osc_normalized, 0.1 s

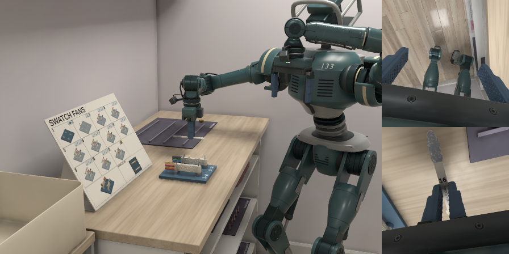R 426 -339 877, -1 0 -100, -89 -46 1, 11. L 459 122 1107, 0 0 -100, 0 -100 0, 110. Base. Camera 1706 894 1399, -69 -67 -26, -70 72 0

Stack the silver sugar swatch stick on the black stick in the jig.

[0.108, 0.108, 0.008, 0.005, -0.001, -0.001, 1.00, 0.000, 0.000, 0.000, 0.000, 0.000, 0.000, -1.00, 0.000, 0.000, 0.000]
